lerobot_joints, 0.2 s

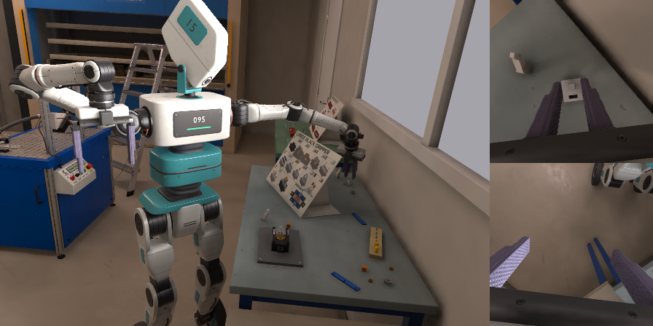R joints 17 118 11 121 -52 99 -148, 284 -370 325, 0 0 -100, 0 100 0, 128. L joints 96 91 -115 51 -96 69 72, 245 832 53, -10 29 -95, 95 30 -1, 30. Torso joints 404. Base. Camera 1261 -598 678, -76 56 -33, 58 82 6
{"right_j1.pos": 16.8, "right_j2.pos": 117.6, "right_j3.pos": 10.7, "right_j4.pos": 120.8, "right_j5.pos": -52.0, "right_j6.pos": 98.7, "right_j7.pos": -147.8, "right_grip.pos": 100, "left_j1.pos": 96.4, "left_j2.pos": 91.0, "left_j3.pos": -115.3, "left_j4.pos": 51.5, "left_j5.pos": -95.6, "left_j6.pos": 69.2, "left_j7.pos": 71.8, "left_grip.pos": 23, "t1.pos": 404.4, "forward.pos": 0.0, "left.pos": 0.0, "turn_left.pos": 0.0}

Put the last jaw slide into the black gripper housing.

{"right_j1.pos": 16.8, "right_j2.pos": 117.7, "right_j3.pos": 10.7, "right_j4.pos": 120.8, "right_j5.pos": -52.0, "right_j6.pos": 98.7, "right_j7.pos": -147.8, "right_grip.pos": 100, "left_j1.pos": 95.8, "left_j2.pos": 90.8, "left_j3.pos": -115.8, "left_j4.pos": 51.4, "left_j5.pos": -95.0, "left_j6.pos": 68.3, "left_j7.pos": 72.0, "left_grip.pos": 23, "t1.pos": 404.3, "forward.pos": 0.1, "left.pos": 0.0, "turn_left.pos": 0.0}
